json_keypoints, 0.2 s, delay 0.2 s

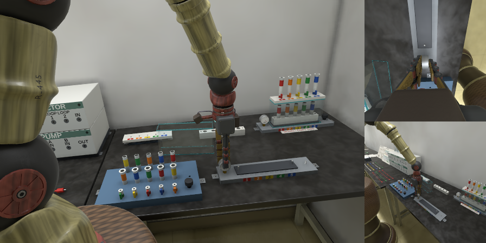R 339 -478 867, 0 -1 -100, -96 29 0, 19. Base. Camera -278 -142 1352, 86 -28 -43, -35 -93 -9
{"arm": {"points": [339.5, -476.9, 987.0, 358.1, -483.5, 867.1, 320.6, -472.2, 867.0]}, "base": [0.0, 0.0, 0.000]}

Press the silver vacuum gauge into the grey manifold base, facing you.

{"arm": {"points": [339.6, -477.4, 989.8, 353.7, -482.9, 869.8, 325.7, -474.5, 869.7]}, "base": [-0.1, -0.2, 0.000]}
